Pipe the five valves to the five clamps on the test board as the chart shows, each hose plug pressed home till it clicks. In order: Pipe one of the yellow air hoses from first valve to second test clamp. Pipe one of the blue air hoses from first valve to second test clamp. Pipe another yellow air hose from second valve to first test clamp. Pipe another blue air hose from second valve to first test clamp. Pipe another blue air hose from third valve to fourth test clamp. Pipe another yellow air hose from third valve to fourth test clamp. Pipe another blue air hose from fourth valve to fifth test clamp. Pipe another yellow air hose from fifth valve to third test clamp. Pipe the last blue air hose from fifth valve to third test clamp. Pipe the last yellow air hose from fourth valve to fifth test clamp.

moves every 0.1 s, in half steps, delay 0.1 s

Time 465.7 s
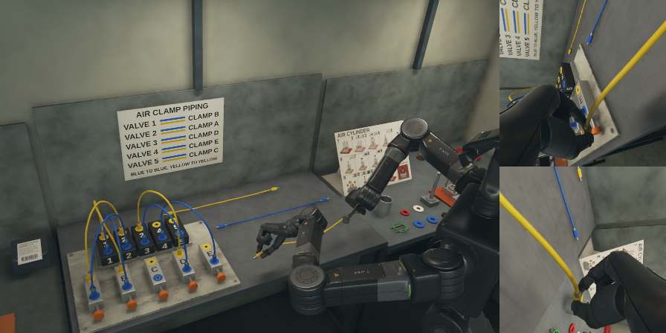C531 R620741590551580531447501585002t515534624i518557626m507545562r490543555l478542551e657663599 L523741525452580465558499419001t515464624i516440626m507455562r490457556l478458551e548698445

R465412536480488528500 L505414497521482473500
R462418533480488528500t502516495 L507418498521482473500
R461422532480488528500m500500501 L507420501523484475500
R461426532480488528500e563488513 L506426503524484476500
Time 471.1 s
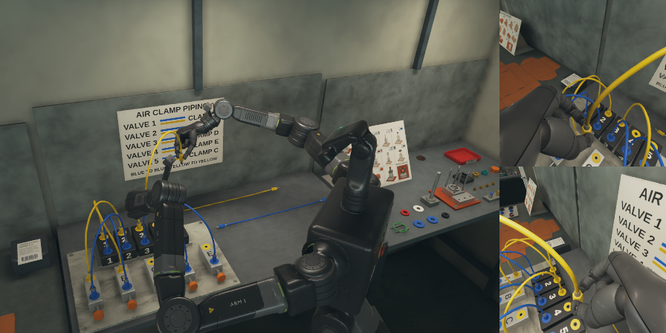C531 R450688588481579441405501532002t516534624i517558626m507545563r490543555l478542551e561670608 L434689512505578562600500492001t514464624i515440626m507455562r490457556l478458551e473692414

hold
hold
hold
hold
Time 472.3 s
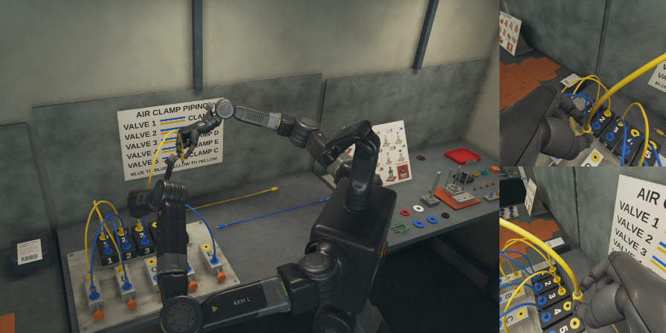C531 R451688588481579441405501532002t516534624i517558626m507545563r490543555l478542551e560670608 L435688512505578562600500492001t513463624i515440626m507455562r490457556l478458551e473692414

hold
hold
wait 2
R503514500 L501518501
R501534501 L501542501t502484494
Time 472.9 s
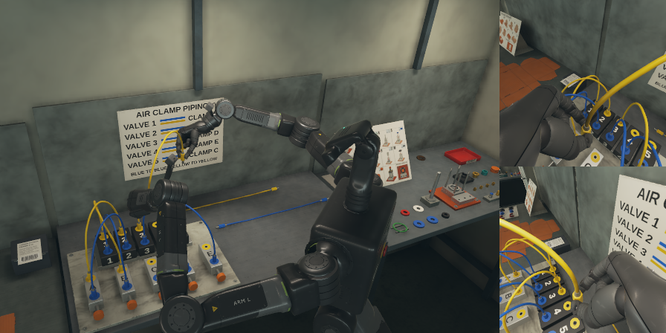C531 R451688588480579441405501532002t516534624i517558626m507545563r490543555l478542551e560670608 L435689512505578562600500492001t513463624i515440626m507455562r490457556l478458551e473692414

R502558504 L502568504
R500574506 L499586507
R502582507500502500500 L499596507
R502584507i501485495e506534505 L500598506
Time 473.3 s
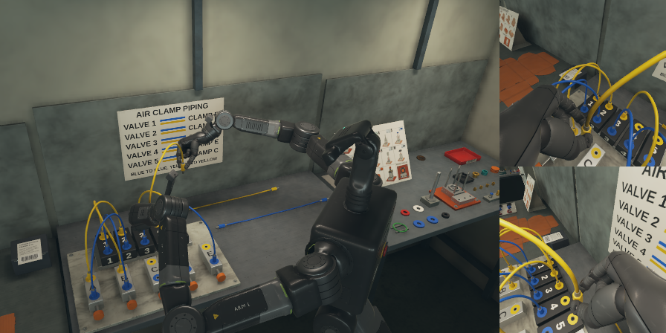C531 R451702589481579441405501532002t516534624i517558626m507545563r490543555l478542551e561676609 L435704513505578562600500492001t513464624i515440626m507455562r490457556l478458551e475699412

R502582504 L500594506
R500586500501500501500 L498596509
R491588492 L494594519499500499500e508536512
R479588481501502501500 L489588533e502532528
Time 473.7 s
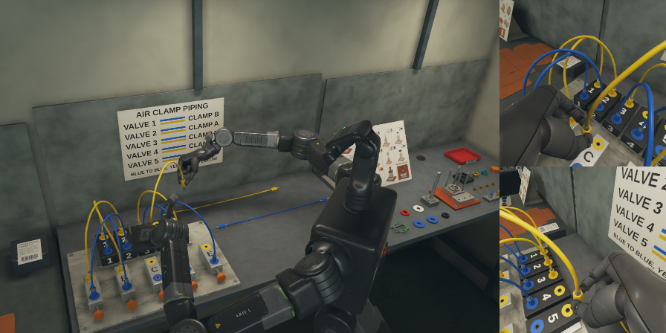C531 R450720590480579442406500533002t517535624i516559627m507545563r490543555l478542551e562684610 L434725515505579562600500492001t513464624i515440626m507455562r490457556l478458551e478708410

R469582469504502501500 L486578546498500496500t502482493i503518493
R462576461506502500500 L485572553497498495500
R467566462t500517494i503482493 L486562546t503479492i504521492
R479554473503500500500 L492554533499500499500t503476490i504524490
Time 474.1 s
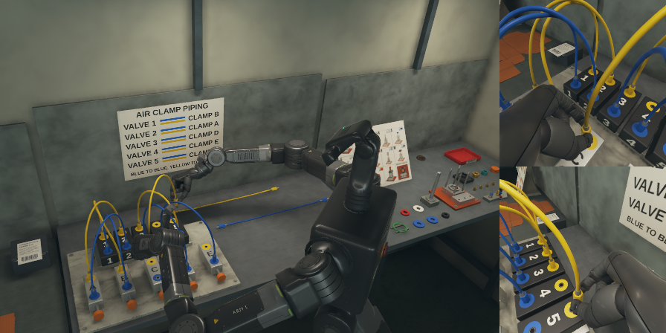C531 R443737584480580444406500534001t517535624i516559627m507545563r490543555l478542551e556692606 L431741525508580560600496492001t513463624i515440626m507455562r490457556l478458551e478715418

R491542486t500515495i503483494 L497542516t504473488i505527488
R500530494501500501500t500516494 L502530504t504475489i502526488
R501516499i503484494 L504518498t506484494i498517493r500500499
R503504500 Lt508485495i501515494
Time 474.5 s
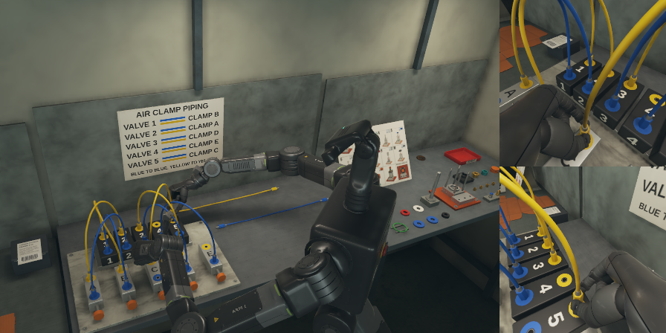C531 R441746581480581445406499533002t516535624i516558626m507545563r490543555l478542551e552697602 L430750528508580560600496492000t510462623i516441626m507455562r490457556l478458551e479719423

Li502515495
hold
hold
Lt501484494
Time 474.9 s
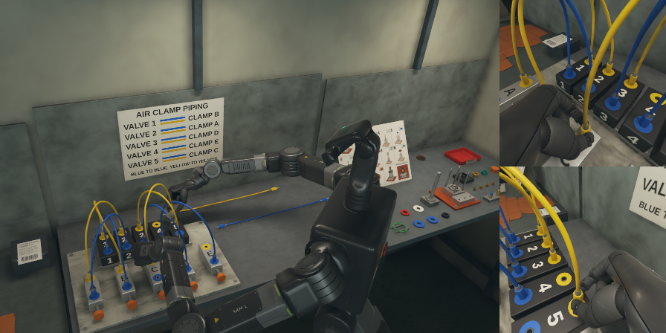C531 R441746582479581445406499533001t516535624i516559626m507545563r490543555l478542551e552698602 L430751528508580560600496492000t516463624i515440626m507455562r490457555l478458551e480720423

hold
R501496499 L501496499
hold
Rt499515495 L501496499
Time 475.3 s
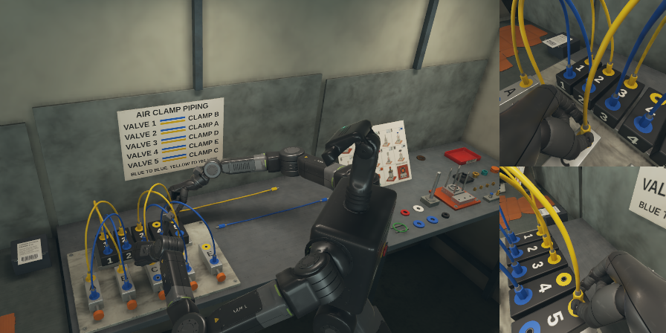C531 R441746582479581445406499534001t516535624i516559626m507545563r490543555l478542551e552698602 L430750528508580560600496492000t515463624i515440626m507455562r490457555l478458551e480720423

L501496499
hold
hold
hold
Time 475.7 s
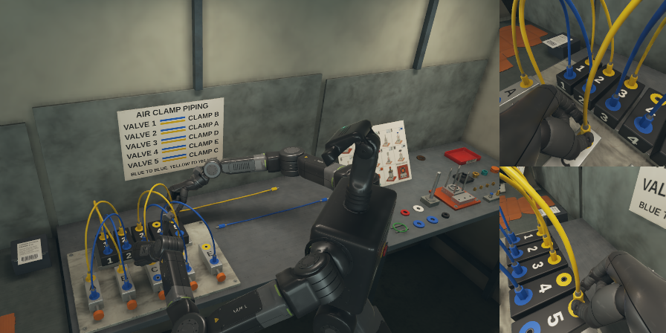C531 R441746582479581445406499534002t515535624i516558626m507545563r490543555l478542551e552698602 L430750528508580560600496492000t515463624i515440626m507455562r490457555l478458551e479720423

hold
L501498499
R503498497 L499500499
R504500496e497494500 L496504499
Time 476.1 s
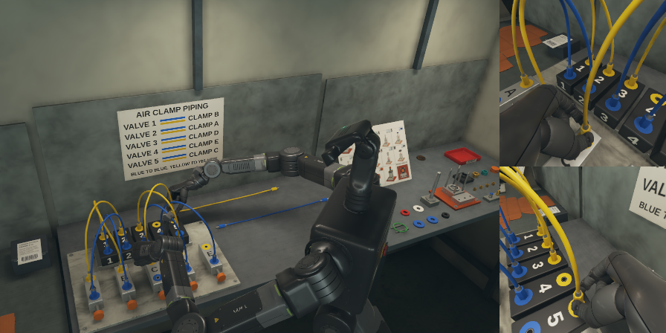C531 R441746581479581445406499533002t515535624i516558626m507545563r490543555l478542551e552698602 L430750528508580560600496492000t515463624i515440626m507455562r490457555l478458551e479720423

R504504496 L496508499
R503506500 L501508499
R504506498501500501500 L507506501498500511500
R503504497502500504500 L511504502494500522500
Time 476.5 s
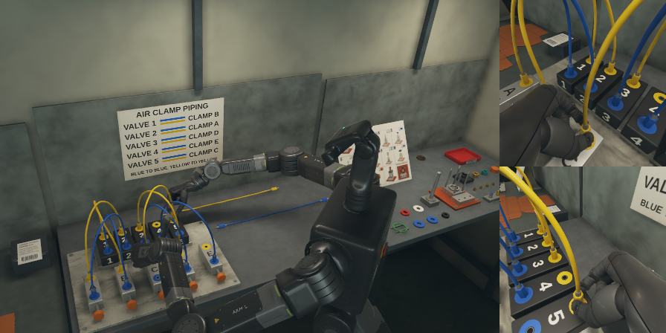C531 R441748581479581445406499533002t515535624i516558626m507545563r490543555l478542551e552697602 L429752528507580560600497492000t515463624i515440626m507455562r490457555l478458551e480720423

R504502498502500504500 L511502502495500520500
Lt500485495i503517494e500500500
hold
R501498499 L501498499
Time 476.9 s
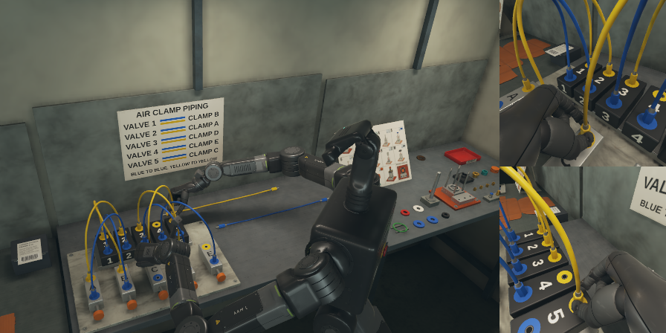C531 R441748581478581446406497533002t515535624i516558626m507545563r490543555l478542551e553698602 L430753528499582558599508492000t515463624i516440626m507455562r490457555l478458551e481722423

hold
hold
hold
L501500499
hold
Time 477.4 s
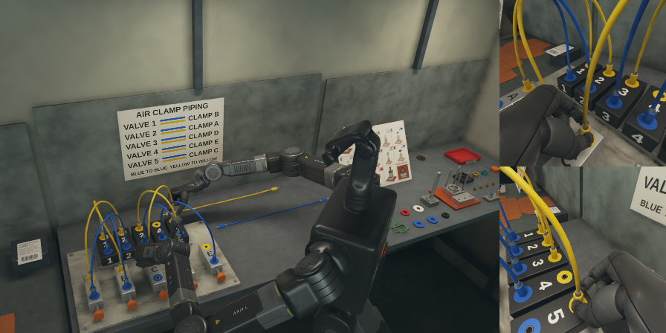C531 R441748581478581446406497533002t515535624i516558626m507545563r490543555l478542551e552698602 L430753528499582558599507492000t515463624i516440626m507455562r490457555l478458551e481722423

hold
Lt501481493i503520492
L503500500t501482493i503519493
R501504499501500499500 L503504500497500500500t501478491i504523491r500500501
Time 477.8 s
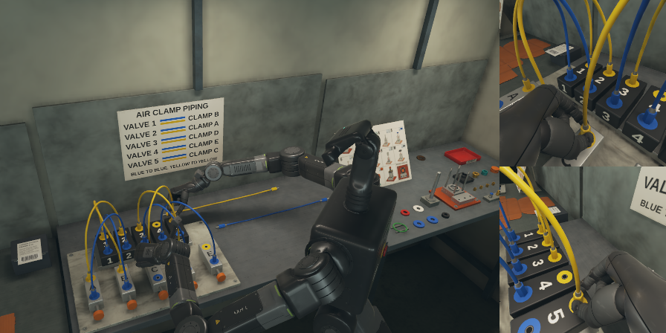C531 R441748581478581446406497533002t515535624i516558626m507545563r490543555l478542551e552698602 L430753528499582558599507492000t515463624i515440626m507455562r490457555l478458551e481722423

R501510499503500497500 L501508501496500502500t502475489i505525489
R501514499t501518493i503483493 L501512501t502472487i504529486
R503514500t501521492i503479492 L500514500t503469485i504531484
R503516500500500497500t501524490i503476490 L501516499t504468484i506533483
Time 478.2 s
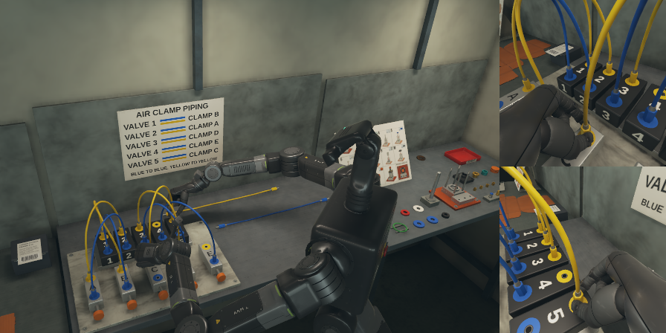C531 R441749581478582446406497533002t515535624i517558626m507545563r490543555l478542551e552698602 L430754528498582557599508492000t515463624i516441626m507455562r490457556l478458551e481722423

Rt502527488i504473488 L500512500
R503512500t502529486i506469485 L501514499
R503514500t502532484i505467482 L501518499
R503516500 L501526499
